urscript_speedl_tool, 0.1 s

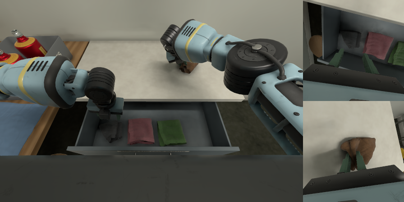R 178 436 521, 47 85 26, 89 -44 -14, 17. L -174 443 200, -18 98 0, 98 18 1, 58. Base. Head 0 58. Camera 1247, 0 85 53, 100 0 0

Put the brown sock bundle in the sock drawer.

speedl(in_tool([0.012, 0.064, -0.096, 0.00, 0.00, 0.00]), a=5) # right
rq_move(234) # right
speedl(in_tool([0.000, 0.000, 0.000, 0.00, 0.00, 0.00]), a=5) # left
rq_move(121) # left
set_base([0.000, 0.000, 0.00])
set_head([0.00, 0.00])
